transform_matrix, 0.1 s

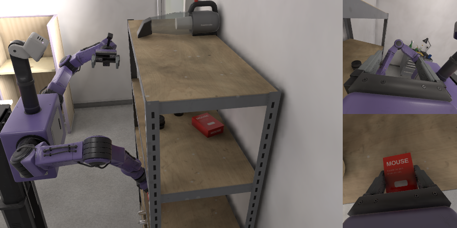R 560 -147 846, 58 -1 -82, -1 -100 0, 74. L 364 116 1398, -5 -100 -7, -100 4 9, 94. Camera 429 -1204 1884, 15 85 -50, 98 -17 0
right matrix: 0.817 -0.011 0.577 0.560 -0.009 -1.000 -0.006 -0.147 0.577 -0.001 -0.817 0.846; gripper: 0.074
left matrix: 0.085 -0.995 -0.046 0.364 -0.074 0.040 -0.996 0.116 0.994 0.088 -0.070 1.398; gripper: 0.094

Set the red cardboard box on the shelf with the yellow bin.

right matrix: 0.814 -0.006 0.581 0.572 -0.004 -1.000 -0.004 -0.152 0.581 0.001 -0.814 0.830; gripper: 0.071
left matrix: 0.085 -0.995 -0.046 0.364 -0.073 0.040 -0.996 0.116 0.994 0.088 -0.070 1.398
